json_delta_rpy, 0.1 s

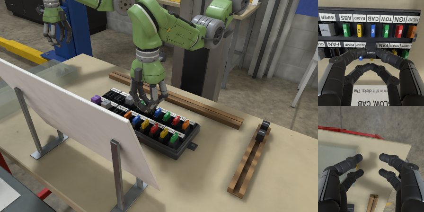R 415 -450 116, 0 0 -100, -99 -17 0, 32, tips 18 -24 146, 18 24 146, -18 24 146, -18 -24 146. L 572 132 114, -1 1 -100, 1 100 1, 14, tips 19 15 145, 18 -16 146, -18 -5 145, -18 3 145. Base. Camera 1042 455 530, -69 -42 -59, -54 84 4

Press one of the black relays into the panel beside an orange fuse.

{"left": {"position": {"x": 7.6, "y": -24.0, "z": -1.3}, "grip": 0.00}}
